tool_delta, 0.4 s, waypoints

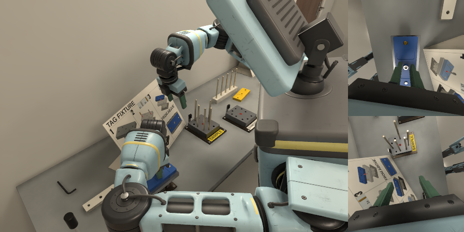R -1 512 762, 20 96 19, 69 0 -72, 68. L -79 678 537, 0 100 -1, -50 1 87, 21. Base. Camera 787, -2 61 79, 100 3 0

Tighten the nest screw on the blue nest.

R500500500500500499500 L501500501499500490479 B500501500
